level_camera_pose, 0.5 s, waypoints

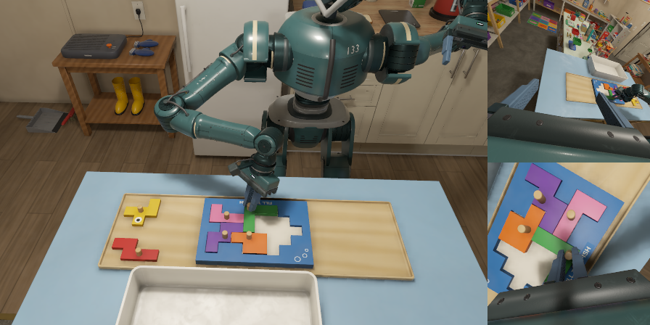R 18 797 661, -22 96 -19, -65 0 76, 13. L 573 462 840, -25 50 -83, -97 -17 19, 110. Base. Camera 847, 0 69 72, 100 0 0
R504699415478596481435500576013 L643615460475550417403483519110 B500500500

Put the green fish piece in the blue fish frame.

R504700415478596481435500576028
